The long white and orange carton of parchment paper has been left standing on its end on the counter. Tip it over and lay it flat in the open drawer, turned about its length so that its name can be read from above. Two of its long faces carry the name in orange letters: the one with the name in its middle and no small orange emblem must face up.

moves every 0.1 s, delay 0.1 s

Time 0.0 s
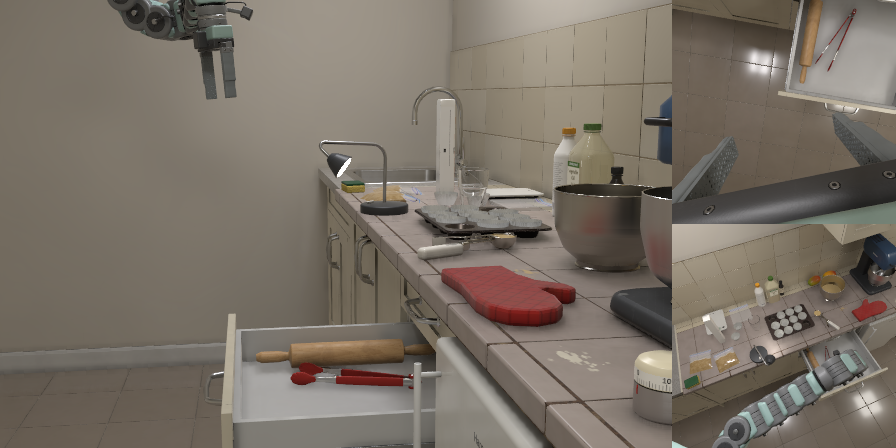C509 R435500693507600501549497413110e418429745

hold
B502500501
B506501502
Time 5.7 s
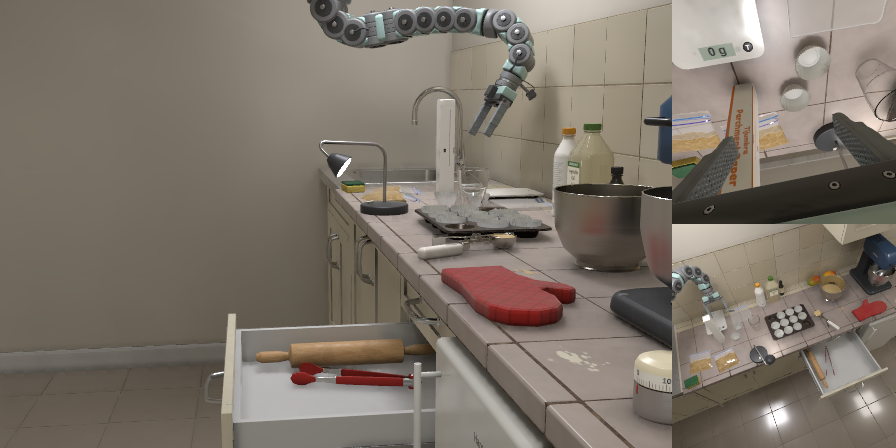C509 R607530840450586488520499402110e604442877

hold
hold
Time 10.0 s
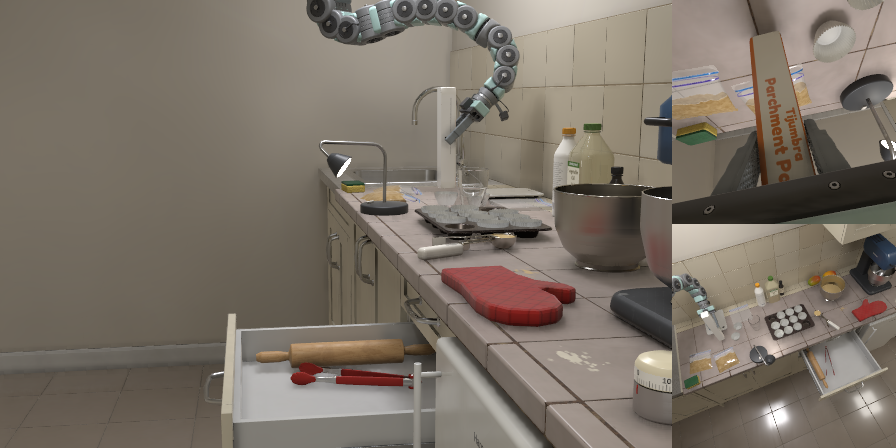C509 R584534854431572491515501401047e603441878

R531488467506495490500
R534491464507494488500
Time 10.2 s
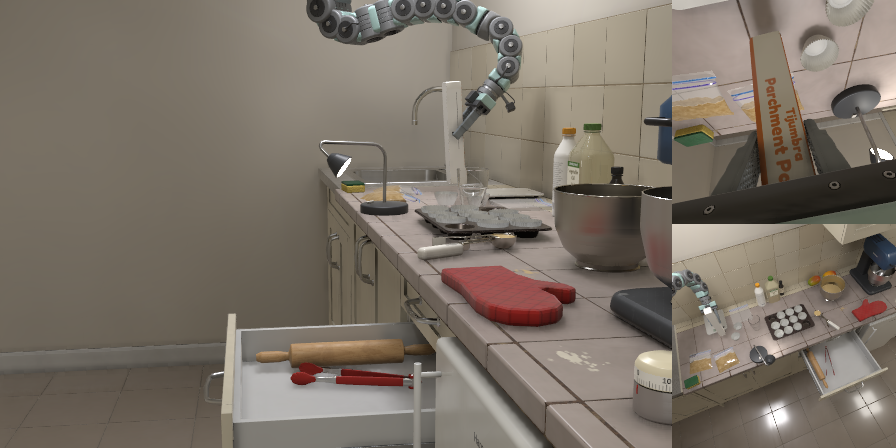C509 R590531848436577492517504402047e602438875

R535490463507492487500
R535489466506490486500
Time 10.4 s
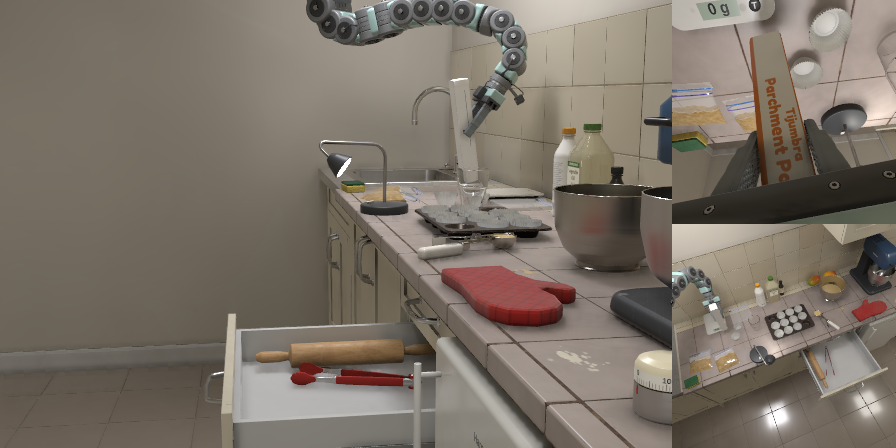C509 R598529840444582494522508403047e600438870

R533488469505489486500
R530487472505488487500
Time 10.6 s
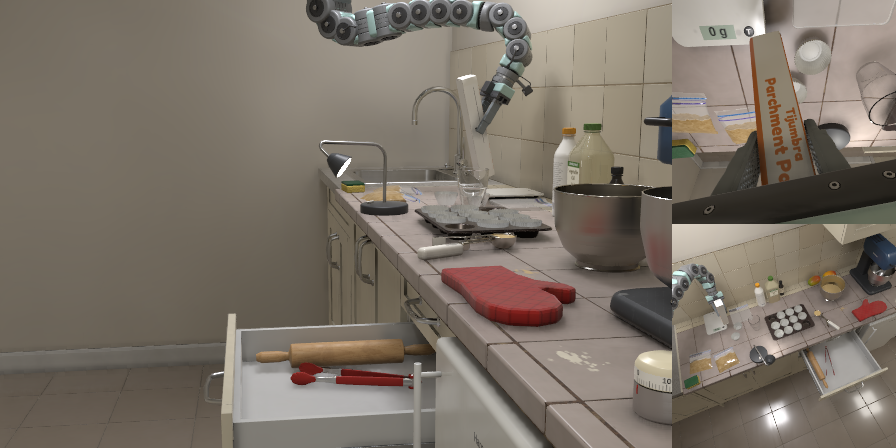C509 R605526834453588494530510405047e599438865

R528486477505487487500
R526489481506488487500
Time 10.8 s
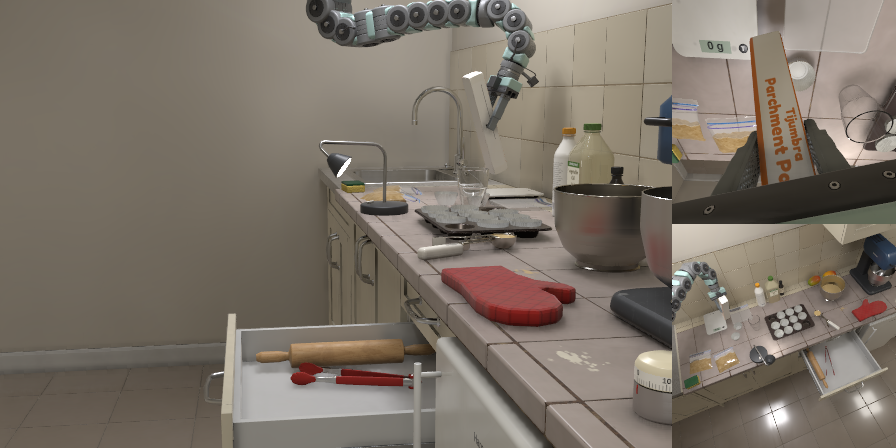C509 R611524828462592494539510409047e597438862

R521496487508491488500
R515505492509493488500
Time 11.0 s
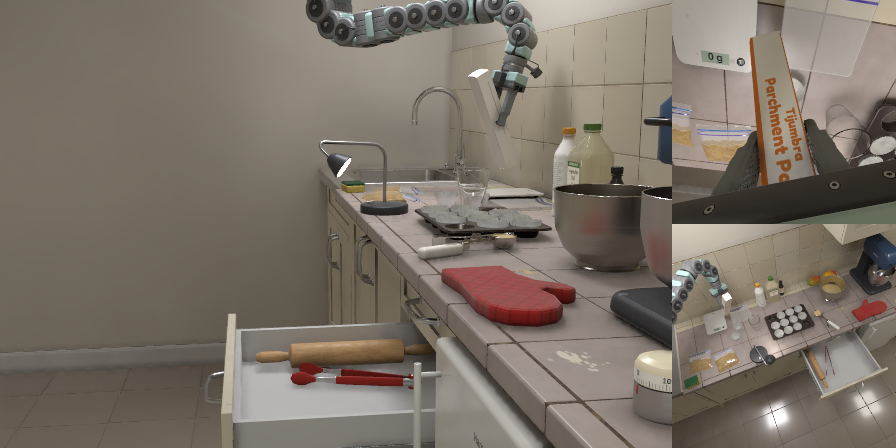C509 R616521824471596495548510413047e595437859

R512511495510495487500e479505473
R510511495511496486500e474503468
